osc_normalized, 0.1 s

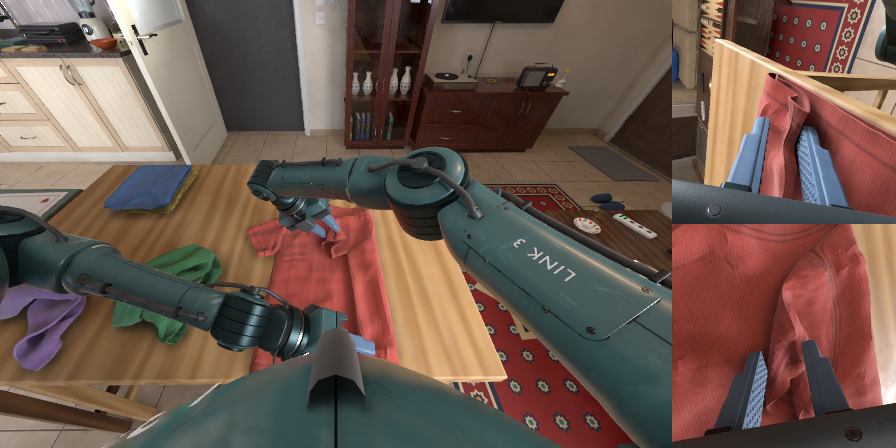R 537 19 834, 19 -52 -83, 0 -85 53, 30. L 254 -42 835, 1 -79 -61, 1 61 -79, 25. Base. Head 0 45. Camera 111 0 1280, 71 0 -71, 0 -100 0

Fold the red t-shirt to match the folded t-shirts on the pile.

[0.001, 0.028, 0.004, 0.028, 0.000, -0.001, 0.45, -0.001, 0.027, 0.005, 0.000, 0.000, 0.000, 0.55, 0.000, 0.000, 0.000, 0.000, 0.000]
